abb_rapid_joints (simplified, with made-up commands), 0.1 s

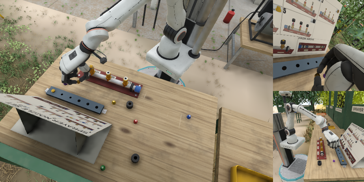R joints 13 18 95 -24 35 13, 722 -158 79, 1 -1 -100, 91 -42 1, 2, tips 24 48 155, 26 80 157, 9 62 98, -14 58 87, -31 57 79. Torso joints 399. Camera 946 340 767, -47 -29 -83, -64 76 9
MoveAbsJ [12.8,18.3,94.8,-23.7,35.3,13.3], v10, fine, tool0;
g_MoveTo 1.8;
Set_thumb [24.1,48.0,154.6];
Set_index [25.7,80.3,157.0];
Set_middle [9.0,61.8,97.8];
Set_ring [-14.1,58.2,86.8];
Set_little [-30.8,56.7,78.5];
Set_torso [399.3];

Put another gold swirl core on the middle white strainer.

MoveAbsJ [11.6,10.7,102.3,-24.4,36.7,13.9], v400, fine, tool0;
g_MoveTo 0.5;
Set_thumb [24.5,51.5,153.3];
Set_index [26.7,76.7,155.4];
Set_middle [8.9,61.8,97.7];
Set_ring [-14.3,58.4,86.5];
Set_little [-30.3,56.7,78.5];
